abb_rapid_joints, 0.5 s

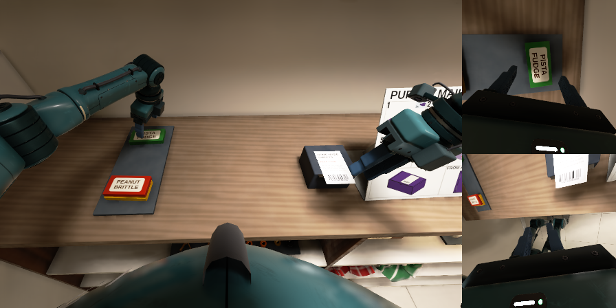R joints 25 66 -7 129 99 -97 47, 342 -253 217, 7 43 -90, 5 -90 -42, 30. L joints 78 21 -83 49 58 -86 106, 644 266 86, 15 33 -93, 97 -25 7, 85. Torso joints 458. Base. Head -1 48. Camera 108 -1 525, 67 -1 -74, -1 -100 0
T_ROB_R: MoveAbsJ [24.7,65.5,-7.1,128.6,98.5,-97.4,46.9], vmax, fine, tool0;
T_ROB_R: g_MoveTo 30.0;
T_ROB_L: MoveAbsJ [77.6,20.9,-82.8,49.4,58.0,-86.2,106.2], vmax, fine, tool0;
T_ROB_L: g_MoveTo 85.2;
Set_torso [458.4];
Set_base [0.0,0.0,0.0];
Set_head [-0.8,47.7];

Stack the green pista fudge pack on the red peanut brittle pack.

T_ROB_L: MoveAbsJ [74.3,15.1,-82.4,35.0,56.7,-78.6,100.8], vmax, fine, tool0;
T_ROB_L: g_MoveTo 90.2;
Set_base [0.1,0.0,0.0];
Set_head [-0.9,47.7];
